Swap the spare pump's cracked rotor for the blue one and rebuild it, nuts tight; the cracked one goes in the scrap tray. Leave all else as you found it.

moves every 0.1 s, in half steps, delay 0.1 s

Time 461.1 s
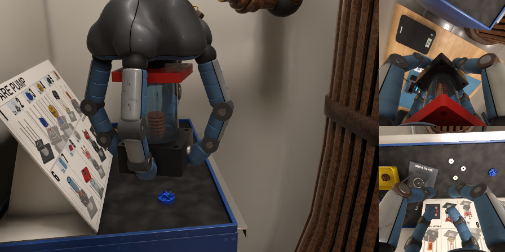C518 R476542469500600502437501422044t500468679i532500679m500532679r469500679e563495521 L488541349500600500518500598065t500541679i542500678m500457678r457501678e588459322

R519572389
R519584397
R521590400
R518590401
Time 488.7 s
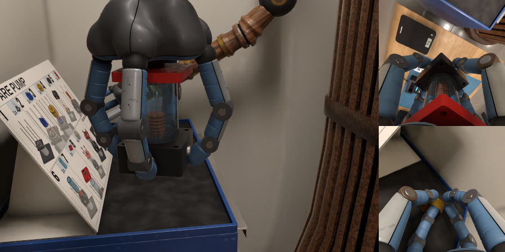C518 R417584519413540472469500595026t500476679i518499678m501522678r479500679e562495527 L488541349500600500518500598065t500541679i542500678m499457678r457501678e589459322

R519492507507498488500
R513486506510498486500
R511484505512496485500e515500512
R506482502514494487500t500499500i501501501m500501500r499500500
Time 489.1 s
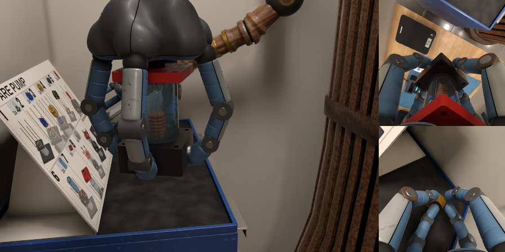C518 R420583520418550473468498595024t500478679i521499678m500522679r478500679e567495528 L489541349500600500518500598065t500541679i542500678m499457678r457501678e589459322

R504482499516492486500t500493500i507501501m500506500r494500500
R501480502521490483500t500488500i512500501m500512500r488500500
R500476500526484480500t500484500i517500500m500517500r484500500 Lt499473488i466503483m500534484r535501483
R499480502533476478500t500485500i516500500m500516500r484500500
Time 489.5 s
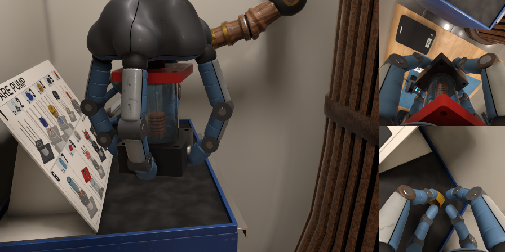C518 R421580520426562476462490592034t500472679i526500679m500526679r474500679e570494529 L488541349500600500518500598065t500541679i542500678m499457678r457501678e588459322

R499486504540468475500
R495490503544460475500m500506500
R493492502544456475500
R493494502540452474500
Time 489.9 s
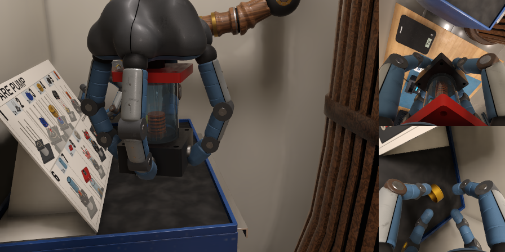C518 R421577520443580481439474575064t500458679i542500679m500542679r458500679e563495527 L489541349500600500518500598065t500541679i542500678m500457678r457501678e589459322

R496496501537448471500
R494496500533446470500
R494500500531442469500
R494504500529434468500
